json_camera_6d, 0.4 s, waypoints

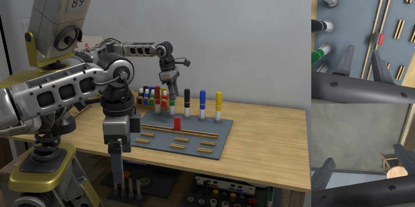R -72 127 734, 4 92 38, 6 -39 92, 110. L 85 -36 1472, 24 92 31, -36 38 -85, 32. Base. Camera 1524, -4 -92 -38
{"right": {"position": [-0.072, 0.127, 0.734], "rotation": [-0.998, 0.012, 0.065, 0.056, -0.386, 0.921], "gripper": 0.110}, "left": {"position": [0.085, -0.036, 1.472], "rotation": [0.903, -0.096, -0.418, -0.355, 0.379, -0.855], "gripper": 0.032}, "base": [0.000, 0.000, 0.000]}

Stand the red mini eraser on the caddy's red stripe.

{"right": {"position": [-0.072, 0.128, 0.734], "rotation": [-0.998, 0.012, 0.065, 0.056, -0.386, 0.921], "gripper": 0.110}, "left": {"position": [0.094, 0.023, 1.444], "rotation": [0.894, -0.134, -0.427, -0.355, 0.369, -0.859], "gripper": 0.032}, "base": [0.000, 0.000, 0.000]}
